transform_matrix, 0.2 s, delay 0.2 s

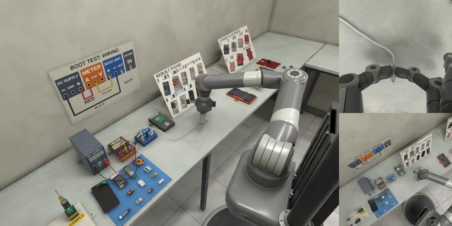R 457 -317 859, 3 -8 -100, 28 -96 9, 2, tips 0 -17 158, 30 106 172, 0 8 158, -30 103 172. Base. Camera 83 592 1721, 43 -64 -63, -85 -52 -6
matrix: 0.959 0.283 0.027 0.457 0.284 -0.955 -0.083 -0.317 0.002 0.087 -0.996 0.859; gripper: 0.002; thumb: 0.000 -0.017 0.158; index: 0.030 0.106 0.172; middle: 0.000 0.008 0.158; ring: -0.030 0.103 0.172
base: 0.000 0.000 0.000

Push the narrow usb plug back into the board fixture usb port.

matrix: 0.959 0.282 0.025 0.457 0.283 -0.956 -0.082 -0.317 0.000 0.086 -0.996 0.864; gripper: 0.000; thumb: 0.000 0.000 0.146; index: 0.030 0.108 0.169; middle: 0.000 -0.013 0.144; ring: -0.030 0.095 0.176
